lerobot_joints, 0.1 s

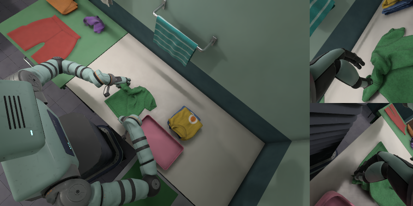R joints 60 39 -70 111 93 -77 -5, 350 -29 25, 6 -20 -98, -27 94 -21, 0, tips 12 34 105, 18 41 105, 3 40 106. L joints 27 43 -32 130 47 -100 80, 454 171 91, 12 -1 -99, -99 11 -12, 36, tips 13 -15 104, 18 -64 105, 4 -64 105. Torso joints 225. Base. Camera 323 -230 1037, 24 22 -95, 85 -52 10
{"right_j1.pos": 59.6, "right_j2.pos": 38.9, "right_j3.pos": -69.9, "right_j4.pos": 111.2, "right_j5.pos": 92.9, "right_j6.pos": -77.3, "right_j7.pos": -5.2, "right_grip.pos": 0, "right_thumb_x.pos": 12.0, "right_thumb_y.pos": 33.8, "right_thumb_z.pos": 105.1, "right_index_x.pos": 18.2, "right_index_y.pos": 40.5, "right_index_z.pos": 105.0, "right_middle_x.pos": 3.2, "right_middle_y.pos": 39.8, "right_middle_z.pos": 106.0, "left_j1.pos": 27.0, "left_j2.pos": 43.1, "left_j3.pos": -32.0, "left_j4.pos": 129.5, "left_j5.pos": 46.7, "left_j6.pos": -100.1, "left_j7.pos": 79.7, "left_grip.pos": 45, "left_thumb_x.pos": 12.5, "left_thumb_y.pos": -14.7, "left_thumb_z.pos": 104.5, "left_index_x.pos": 17.7, "left_index_y.pos": -63.7, "left_index_z.pos": 105.2, "left_middle_x.pos": 3.6, "left_middle_y.pos": -63.7, "left_middle_z.pos": 105.2, "t1.pos": 225.5, "forward.pos": 0.0, "left.pos": 0.0, "turn_left.pos": 0.0}

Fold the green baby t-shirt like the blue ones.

{"right_j1.pos": 59.6, "right_j2.pos": 38.8, "right_j3.pos": -69.9, "right_j4.pos": 111.2, "right_j5.pos": 92.9, "right_j6.pos": -77.3, "right_j7.pos": -5.2, "right_grip.pos": 0, "right_thumb_x.pos": 18.6, "right_thumb_y.pos": 72.0, "right_thumb_z.pos": 81.2, "right_index_x.pos": 14.1, "right_index_y.pos": 16.3, "right_index_z.pos": 90.2, "right_middle_x.pos": 5.4, "right_middle_y.pos": 25.0, "right_middle_z.pos": 97.3, "left_j1.pos": 26.8, "left_j2.pos": 48.6, "left_j3.pos": -30.2, "left_j4.pos": 131.3, "left_j5.pos": 54.5, "left_j6.pos": -94.2, "left_j7.pos": 71.3, "left_grip.pos": 45, "left_thumb_x.pos": 12.4, "left_thumb_y.pos": -14.8, "left_thumb_z.pos": 104.5, "left_index_x.pos": 17.7, "left_index_y.pos": -63.4, "left_index_z.pos": 105.7, "left_middle_x.pos": 3.6, "left_middle_y.pos": -63.5, "left_middle_z.pos": 105.1, "t1.pos": 225.4, "forward.pos": 0.1, "left.pos": -0.2, "turn_left.pos": 0.0}
